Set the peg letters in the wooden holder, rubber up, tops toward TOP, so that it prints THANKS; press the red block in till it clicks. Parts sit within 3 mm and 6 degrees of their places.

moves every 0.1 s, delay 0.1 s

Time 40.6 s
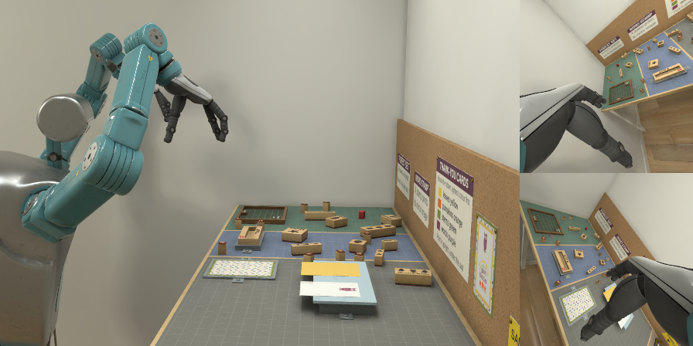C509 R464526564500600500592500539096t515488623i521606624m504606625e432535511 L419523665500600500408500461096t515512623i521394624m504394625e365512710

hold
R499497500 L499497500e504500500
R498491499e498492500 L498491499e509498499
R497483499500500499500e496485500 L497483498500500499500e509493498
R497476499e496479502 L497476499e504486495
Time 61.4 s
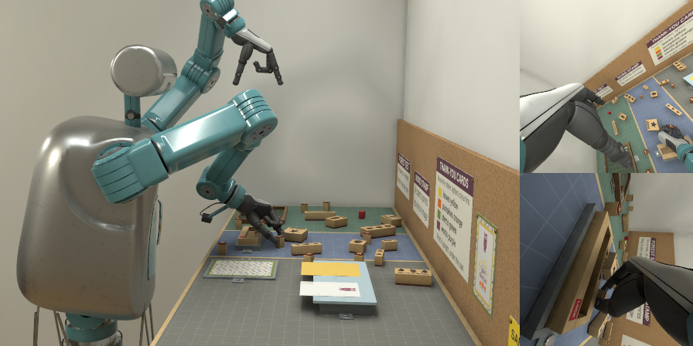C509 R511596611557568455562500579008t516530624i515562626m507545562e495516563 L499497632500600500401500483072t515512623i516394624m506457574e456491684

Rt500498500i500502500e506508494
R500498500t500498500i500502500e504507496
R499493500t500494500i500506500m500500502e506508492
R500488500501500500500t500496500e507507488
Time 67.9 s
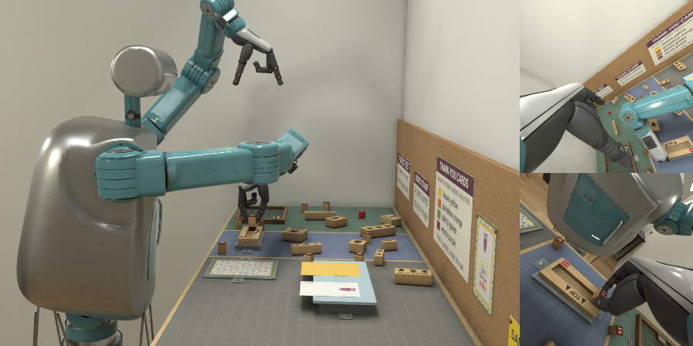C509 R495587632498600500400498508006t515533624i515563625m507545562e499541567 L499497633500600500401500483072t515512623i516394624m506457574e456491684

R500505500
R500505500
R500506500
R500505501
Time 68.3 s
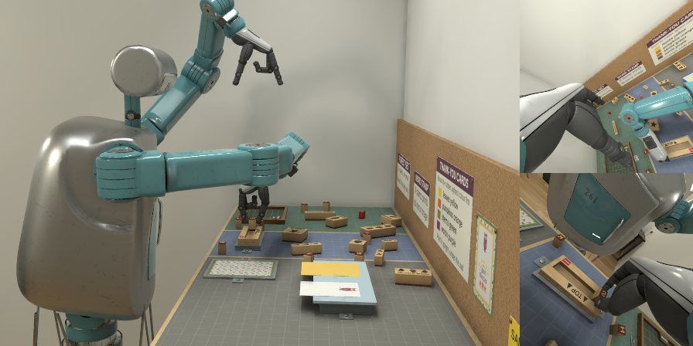C509 R495589632498600500400498508006t515533624i515563625m507545562e499543567 L499497632500600500401500483072t515512623i516394624m506457574e456491684

R500503503
hold
R500501501
hold
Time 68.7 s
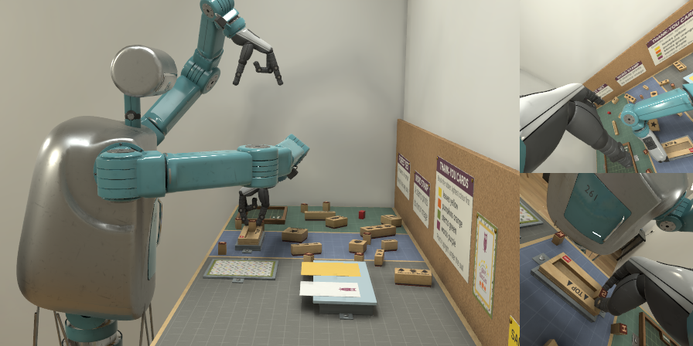C509 R495591632498600500400498508006t515533624i515563625m507545562e498544568 L499497633500600500401500483072t515512623i516394624m506457574e456491684

hold
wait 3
Rt500504499i501496499
Rt499500500i500499500
Rt500499500i500501500
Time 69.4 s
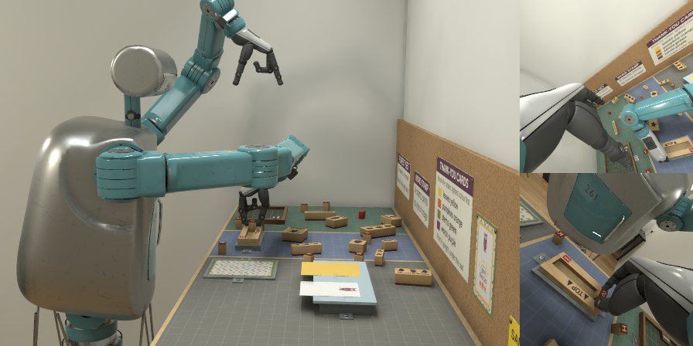C509 R495591632498600500400498508007t515532624i515563625m507545562e498544568 L499497632500600500401500483072t515512623i516394624m506457574e456491684

Rt500498500i500502500
R500495500t501498500i500502500
R500488500t500497500i500503500
R499478498500500499500t500494500i500504500m500499504
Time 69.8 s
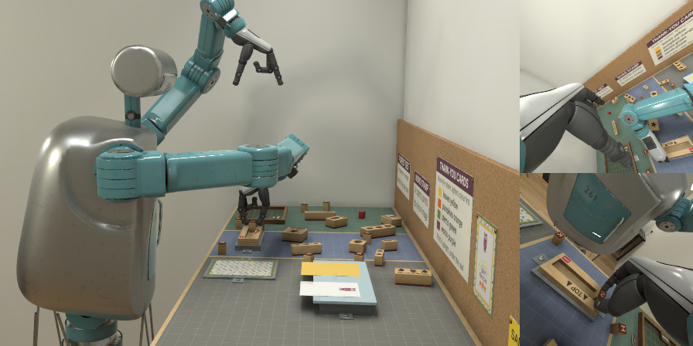C509 R495590632498600500400498508010t515530625i515566626m507545562e498543568 L499497632500600500401500483072t515512623i516394624m506457574e456491684

R497471495500500498500m500498507e503481494
R490474481500499499500m499499508e509482477
R482482466500497500500m499499507
R477490456500497500500m500500505
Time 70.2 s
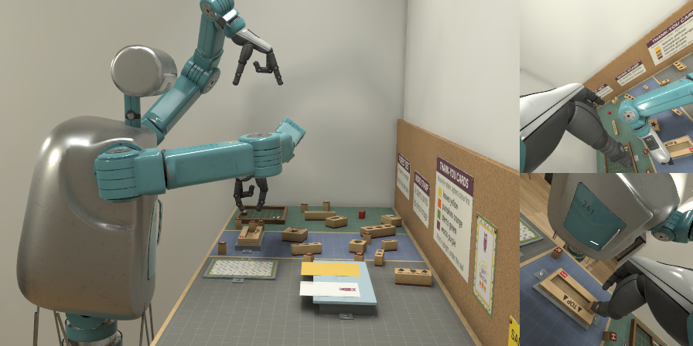C509 R491578625500600500400500506017t515525625i515570626m506543571e502536559 L499497633500600500401500483072t515512623i516394624m506457574e456491684

R475497452500497500500m500500502
R475502451499496501500m500501502e509503452
R476506453499496501500e505502456
R481513464e502507466
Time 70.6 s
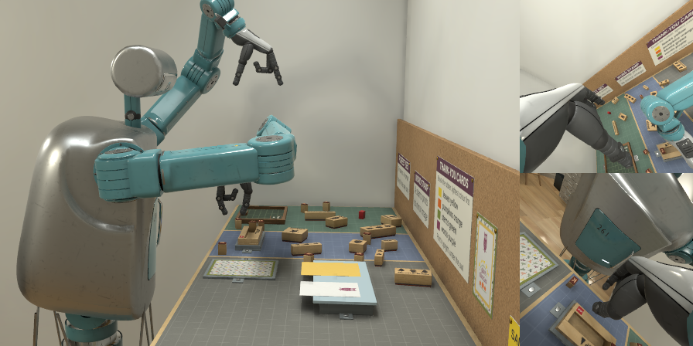C509 R482578607501600500400501501017t515525625i515570626m506543573e506536543 L499497632500600500401500483072t515512623i516394624m506457574e456491684

R487520475500498501500m500500501e501512477
R493520487e501512488
R498515496e500508496
hold
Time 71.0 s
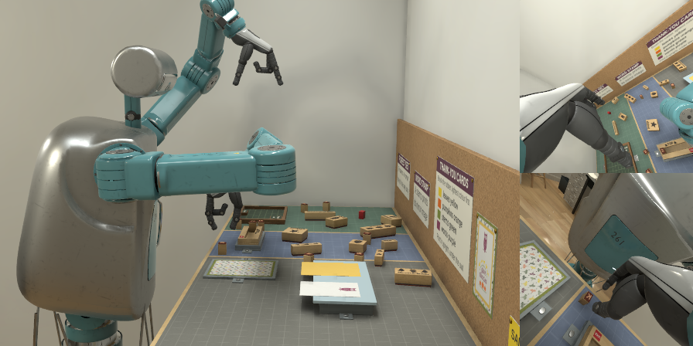C509 R477585598501600500400501499017t515525625i515570626m506544574e506540532 L499497632500600500401500483072t515512623i516394624m506457574e456492684

R499502500
R500501500
hold
hold
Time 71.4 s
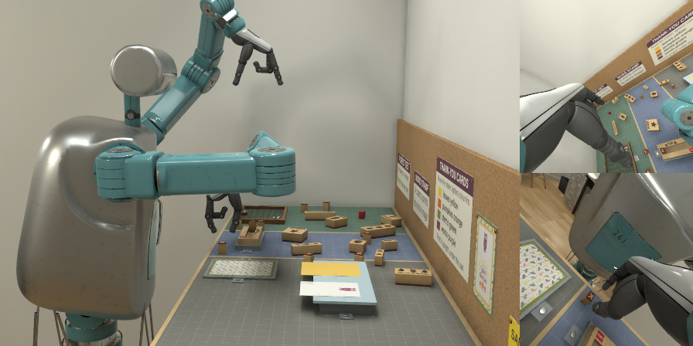C509 R477586598500600500400500499017t515525625i515570626m506544574e506541532 L499497632500600500401500483072t515512623i516394624m506457574e456491684

hold
R499504498500501501500
R499509495
R499515494500501500500
R499518495t500503500i500496500
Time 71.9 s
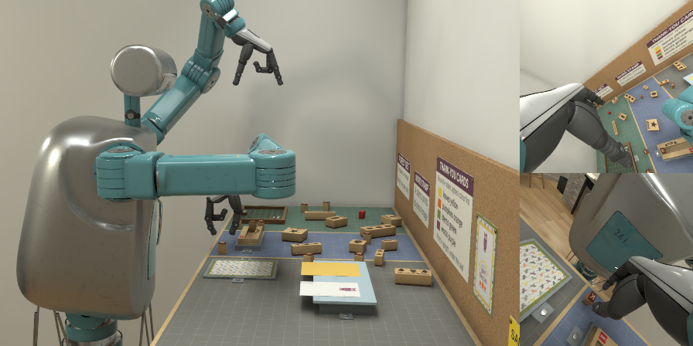C509 R477589596500600500400500500017t515525625i515570626m506544574e506543530 L499497632500600500401500483072t515512623i516394624m506457574e456491684

R499517497t500506500i500494500
R500513499i500494500
R500507500t500505500i500494500
Rt500505500i500494500
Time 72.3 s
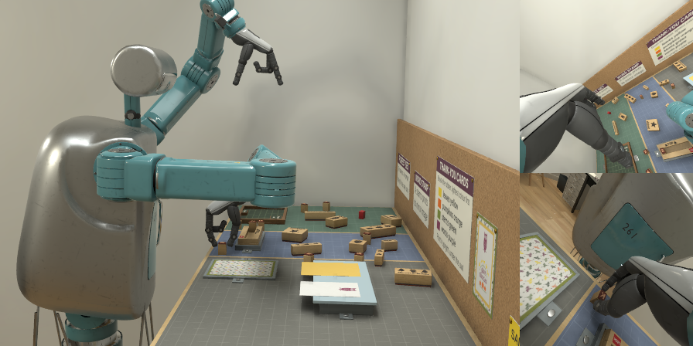C509 R476595595500600500400500500010t515529625i515565626m506544574e506546529 L499497632500600500401500483072t515512623i516394624m506457574e456491684

Rt500500499
Rt500504498i500495498m500500499
Rt501508497i502492497m500500497
Rt501510498i501493497
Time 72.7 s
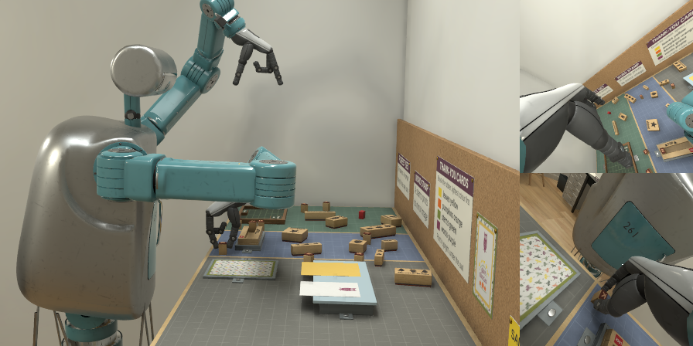C509 R476596595500600500400500500008t515530624i515561626m506544574e506547529 L499497632500600500401500483072t515512623i516394624m506457574e456491684

Rm500500497
Rm500500497
R500499500m500500497
R500493500i501492498m500500497
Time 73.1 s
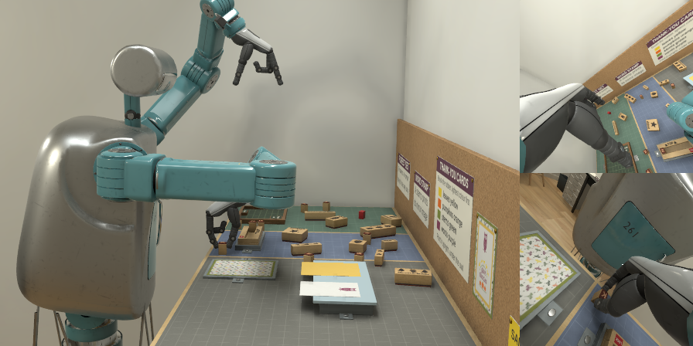C509 R476596595500600500400500500006t515531624i515562625m506544571e506547529 L499497632500600500401500483072t515512623i516394624m506457574e456491684

R500486500
R500474500m500500497e500483500
R501465501500503500500e500477499
R507465505500515500500
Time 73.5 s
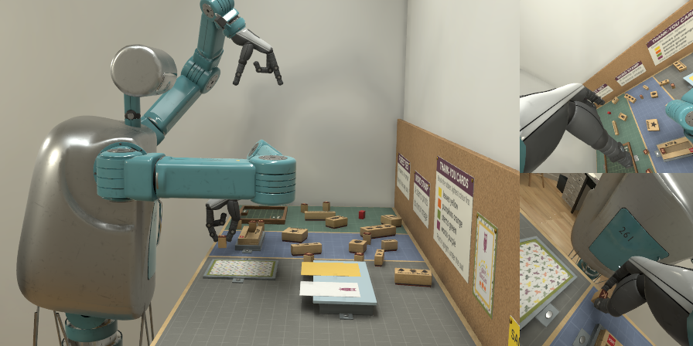C509 R476589595500600500400500500006t515531624i515562626m506544568e506543529 L499497632500600500401500483072t515512623i516394624m506457574e456491684

R515473509500529500500t500507498m500500497
R520485512500539500500e496488478
R522495514500543500500e495490477
R523500515500545500500m500501498e494489477
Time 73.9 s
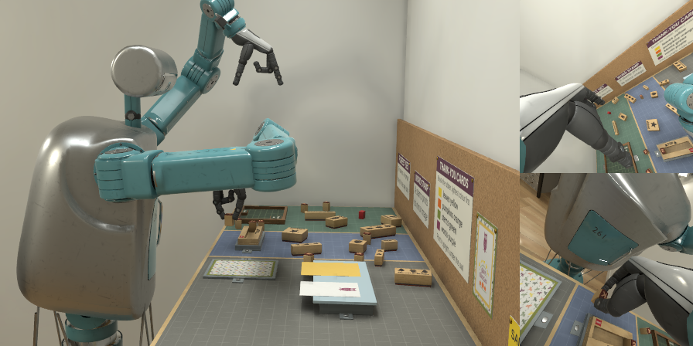C509 R482578599500600500407500537007t515531624i515562626m507544564e505536523 L499497632500600500401500483072t515512623i516394624m506457574e456491684

R522501515500546500500e494488481
R522500515500546500500e493483483
R522500515501545500500e493479490
R522500514501545499500e492472496
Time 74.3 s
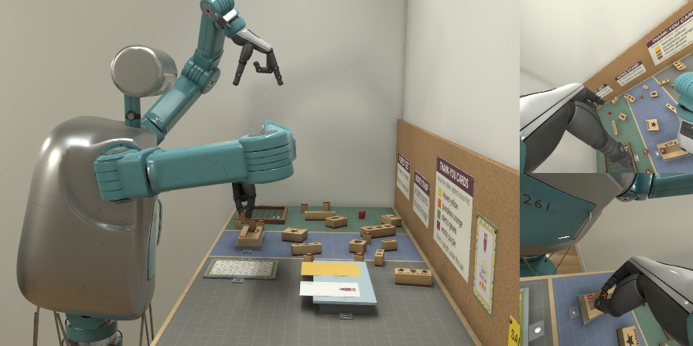C509 R491578605500600499451501587007t515531624i515562625m507545562e502530515 L499497632500600500401500483072t515512623i516394624m506457574e456491684

R522501514500546499500
R522500515500546499500
R521500516500545499500
R516500515500545499500
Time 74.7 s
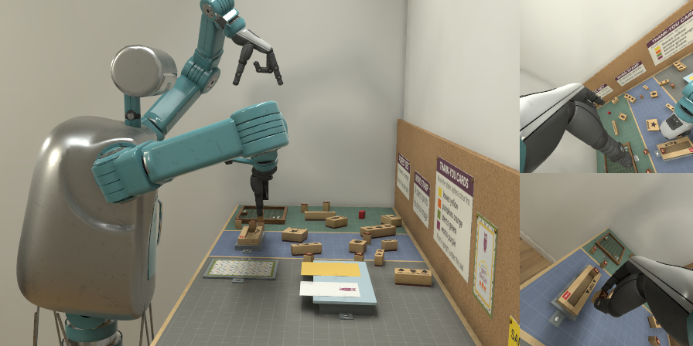C509 R502578612500600499525501597007t515531624i515562625m507545562e499514519 L499497632500600500401500483072t515512623i516394624m506457574e456491684

R510500515500545499500e495476536
R501500516500545499500e494479545
R493500516500545499500e491482553
R484500517500546499500e486483560
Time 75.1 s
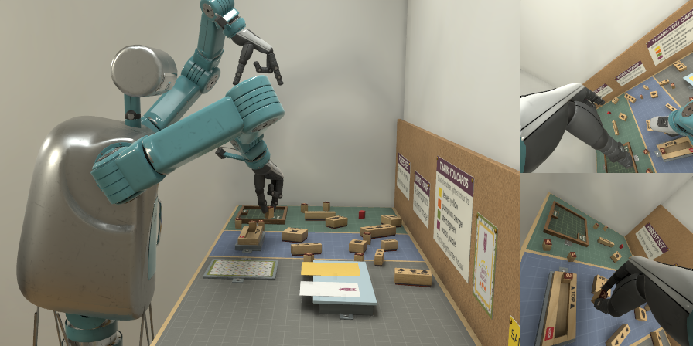C509 R505578618499600499574501568007t515531624i515562625m507545562e497507532 L499497632500600500401500483072t515512623i516394624m506457574e456491684

R478501517500546499500e486494563
R477509515500540499500e495516556
R480519512500533500500e503534546
R489521507500520500500e507534527
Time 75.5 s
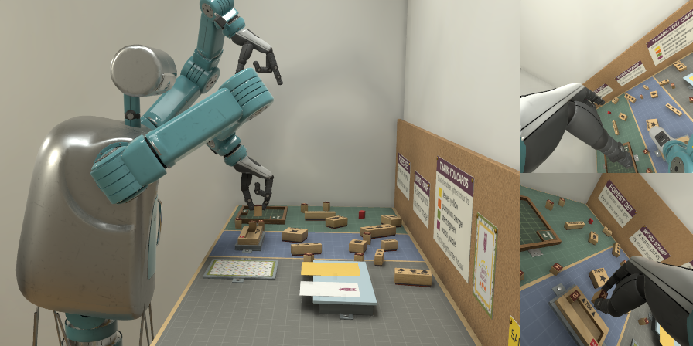C509 R497579625500600500600500510007t515531624i515562625m507545562e493506557 L499496633500600500401500483072t515512623i516394624m506457574e456491684

R496517502500508500500e508527512
R499510500e506517502
hold
hold
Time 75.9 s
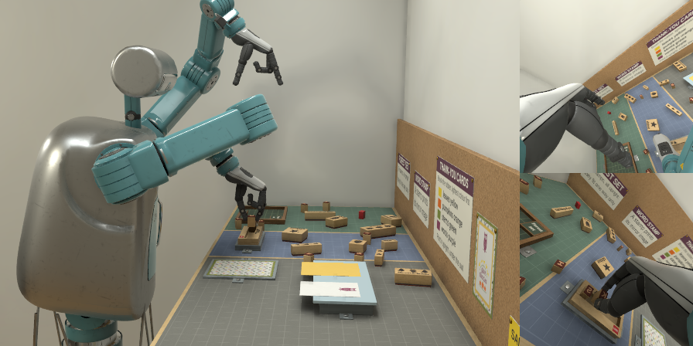C509 R494586627499600500600501491007t515531624i515562625m507545562e496518564 L499496632500600500401500483072t515512623i516394624m506457574e456491684

hold
hold
R501502502500501500500
R501503504500502499500e502509503
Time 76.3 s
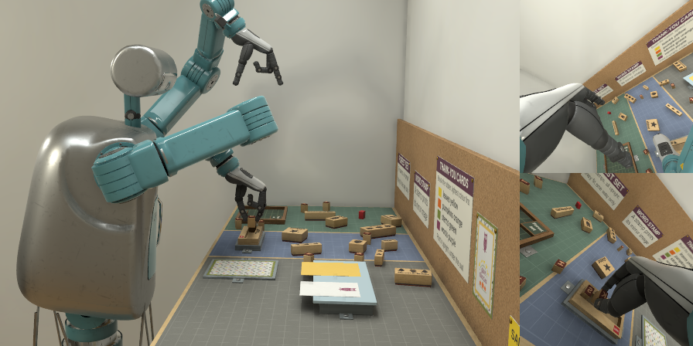C509 R494586627499600500600501491007t515531624i515562625m507545562e496519564 L499497632500600500401500483072t515512623i516394624m506457574e456491684

R500504503e503514504
R500504501e503512502
R500505500e503510500
R500505500e504510498
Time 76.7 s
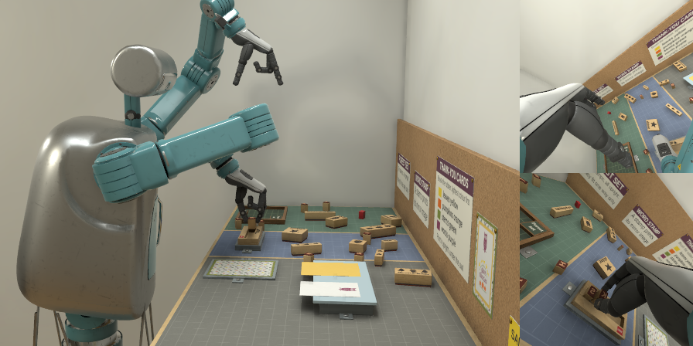C509 R494588628500600500599500489007t515531624i515562625m507545562e497523565 L499497632500600500401500483072t515512623i516394624m506457574e456491684

R500505500e503511500
R500506500e503512500
R500504502e502510501
R500503503e501509502
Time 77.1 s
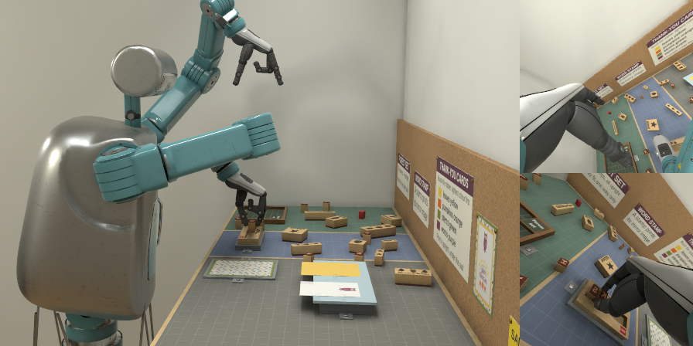C509 R494590628500600500599500489007t515531624i515562625m507545562e498527565 L499497632500600500401500483072t515512623i516394624m506457574e456491684

Re501510502
R500502501
hold
hold
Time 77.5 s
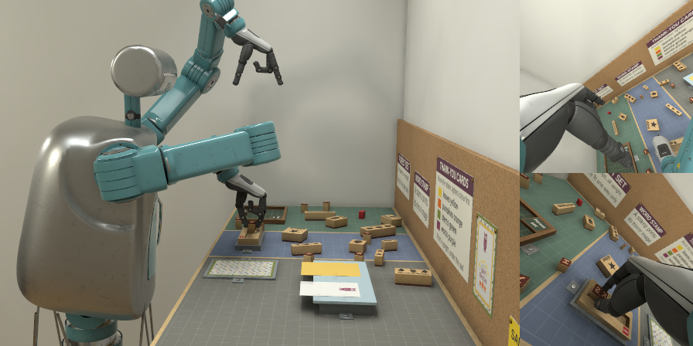C509 R494591629500600500599500489007t515531624i515562625m507545562e498531566 L499497632500600500401500483072t515512623i516394624m506457574e456491684

R500500500
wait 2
Rt501504499i501496499 L503504504501501500500t500495501i499505501
Rt500501500i500499500 L506509509502502500500t500489501i499511501e497503510
Rt500499500i500501500 L511516517503504500500t500488501i500512501e491504518
R500499500t500498500i500502500 L515522523504506501500t500487500i500513500e490508523
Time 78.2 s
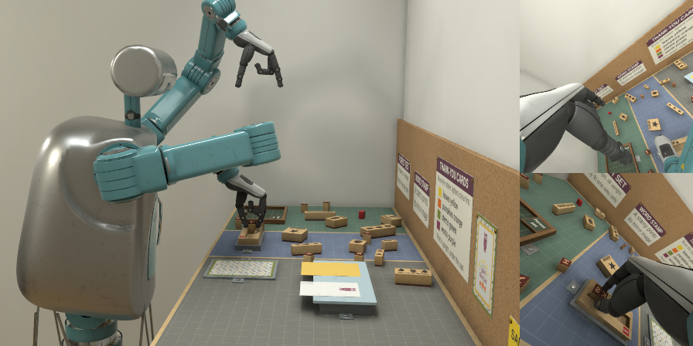C509 R494591629500600500599500489008t515530624i515562626m507545562e498531566 L501499635500600502401500485060t515505624i515403625m506457574e454493688

R500494500t500498500i500502500 L520529530505508501500t500488500i500513500e495516526
R500485500t500497500i500503500 L523534534506509500500t500487500i500513500e499523528
R501472498t500495500i500506500m500499504 L524536536507509500500t500486500i500513500
R503463493t500496500e498473489 L524536537507509500500t500488500i500512500
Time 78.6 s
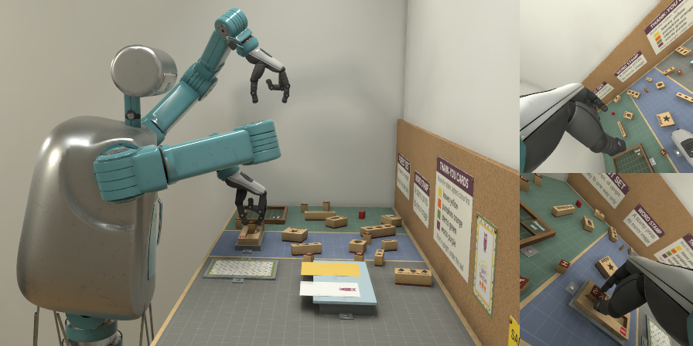C509 R494588629500600500599500489012t515528624i515565626m507545562e498529565 L508510647500600509400500496040t515492624i515417625m506457574e453498697

R507464476i500503500m500500506e500465474 L525537537507510500500t500490500i500510500
R512469459m500500506e499455455 L525537537507510499500t500492500i500505500
R516476447m500500506e499461443 L524537536507509499500t500501500
R517480441m500500502e500476435 L524536536507509499500t500491498i501512498m500500498
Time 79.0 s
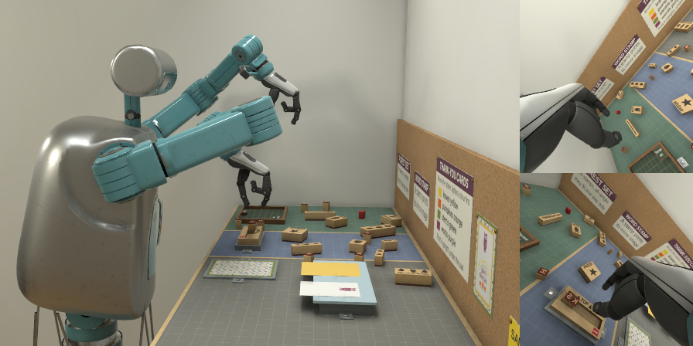C509 R498572616501600500599499489017t515524624i515569626m507544570e498511548 L520528665503598521401500512020t515478624i515429625m506457574e452513709

R517482440m500500502e500490432 L525537537507510499500t500498500i500502500m500499500
R518482440m500500502e496498433 L525537537506510498500t501491498i501507498m500500499
R518482441e491502431 L523536538506509498500t500501501i499495501m500500502
R517483441e485506433 L523536537507509498500m500500501
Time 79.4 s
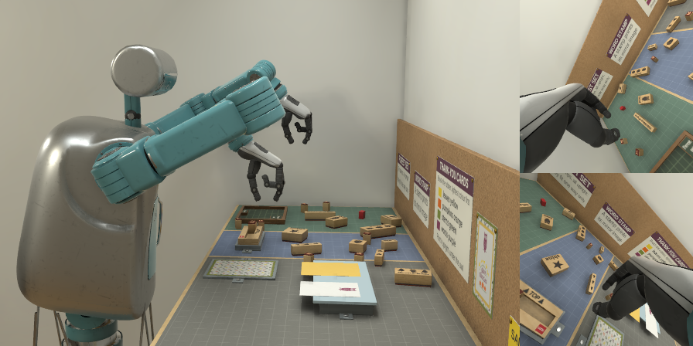C509 R505565593501600500599500490017t515524624i515569626m507544572e497509525 L530542679507596528403500524014t515474624i516434625m506456573e450521714

R517482440m499500501e478508435 L524537537507510497500
R518482440e473511439 L524537537507510497500
R518482441e470515443 L524537538507509497500
R517483442e468518449 L524537537506509497500
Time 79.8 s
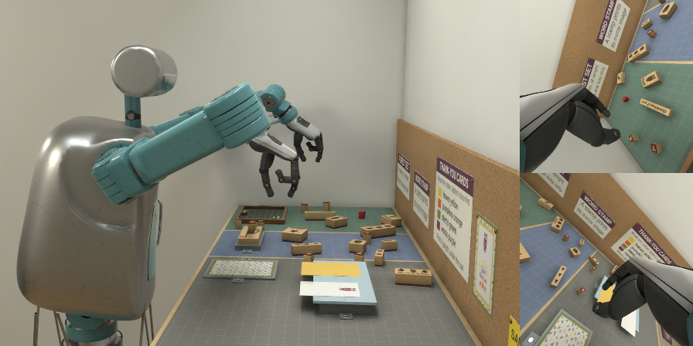C509 R512557568500600500599500490017t515524624i515569626m506544574e488512497 L540558696515592536407500538017t515475625i515431625m506457574e448530717

R516484446e470518460 L522537535506509497500
R514487454e475517470 L520538531505508497500
R510490468e482510481 L515538523504506497500
R506494481 L509536514503504498500
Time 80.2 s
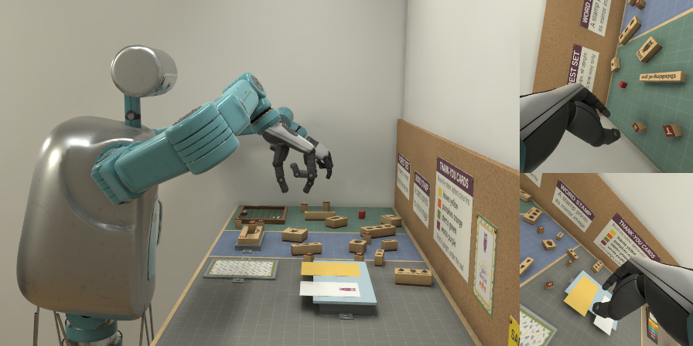C509 R519551545500600500599500489017t515524624i516569626m506544574e476520478 L550574711523588541413500549017t515475625i515431625m506457574e449538718

R503497491 L504527507
L501517502
L500508500
hold
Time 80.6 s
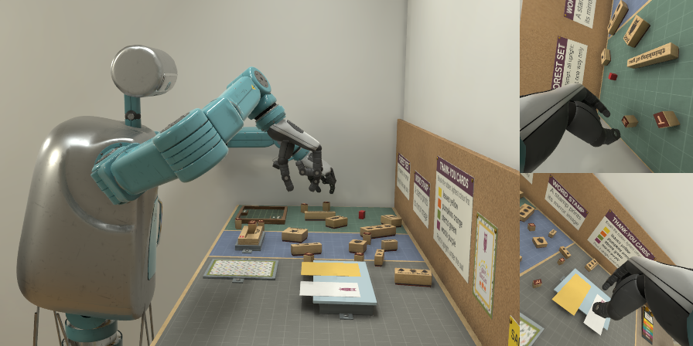C509 R521549539500600500599500490017t515524624i516569626m506544574e473522475 L553586715526587543415500552017t515475625i515431625m506457574e450543717

hold
R500500500500500501500
hold
hold
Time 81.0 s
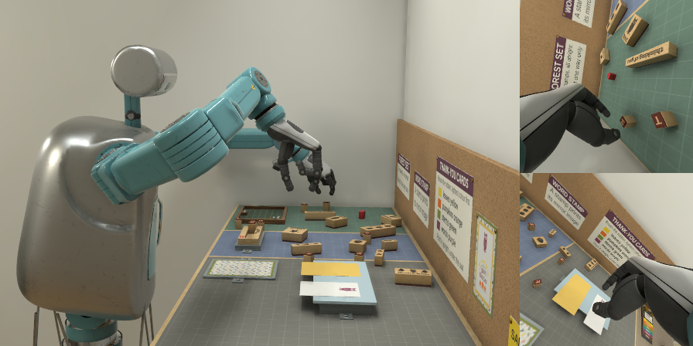C509 R521549539500600500599500489017t515524624i516569626m506544574e473521476 L553586715526587543415500552017t515475625i515431625m506457574e450543717

L501505500
L502510501
L503516502500499500500
L503518502t500496500i500503500
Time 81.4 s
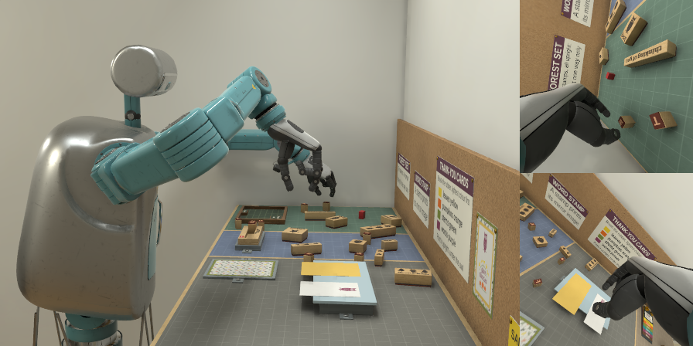C509 R521549539500600500599500489017t515524624i516569626m506544574e473521476 L553588715526587543415500552017t515475625i515431625m506457574e450544717

L501517501t500494500i500505500
L500513500t500494500i500505500
L500506500t500495500i500506500
L500502500t500496500i500506500
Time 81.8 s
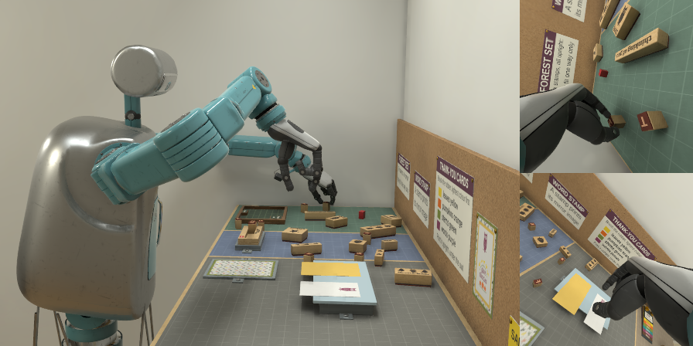C509 R521549539500600500599500489017t515524624i516569626m506544574e473521476 L554595716526587543414500552010t515470625i515434626m506457574e451547717

Lt500495500i500504500
Lt500496499i500504499
Lt500493497i501507497m500500497
Lt501492497i502508497
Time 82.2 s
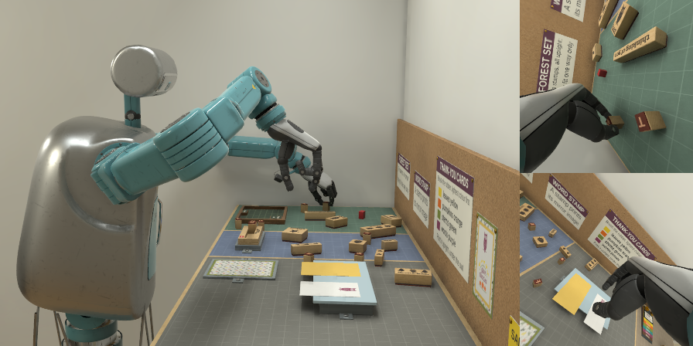C509 R521549539500600500599500489017t515524624i516569626m506544574e473521476 L554596716526587543414500552007t515469625i515437626m506457574e451547717

Lt501490497i502510497m500500497
Li501509498m500500497
L500499500m500500497
L500493500t501491498m500500497
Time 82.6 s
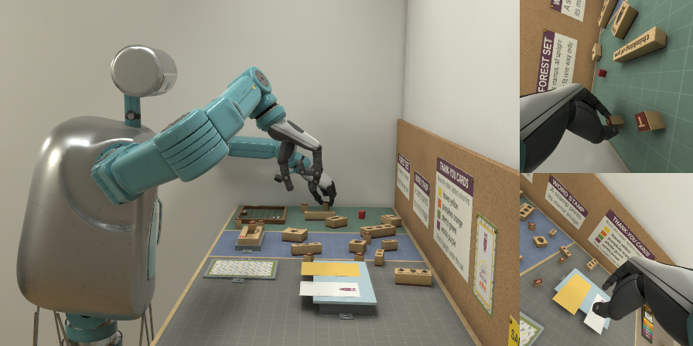C509 R521549539500600500599500489017t515524624i516569626m506544574e473521476 L554596716526587543414500552006t515468624i516438625m506456571e451547717

L500485500
L500473500m500500497
L499463498500502500500
L492462489500510500500
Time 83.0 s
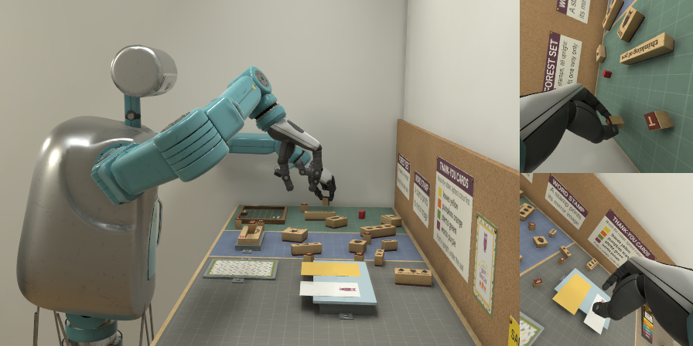C509 R521549539500600500599500489017t515524624i516569626m506544574e473521476 L554587716526586543415500552006t515468624i515438626m506456567e451544717

L482468477500520500500m500500497
L472481463500532500500
L466493453500541500500
L464500449500545501500m500499498e485505507
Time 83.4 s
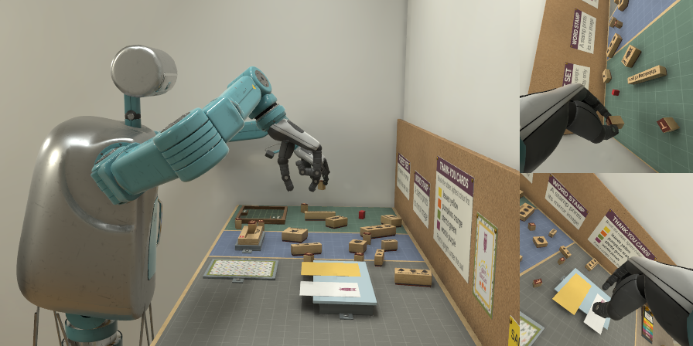C509 R521549539500600500599500489017t515524624i516569626m506544574e473521476 L547576706537586534432500573006t515468624i515438626m506456564e445542720

L464501449500546501500e493504503
L464501449499546500500e503505499
L465501448499546501500e510506495
L465501448499547501500e517506491
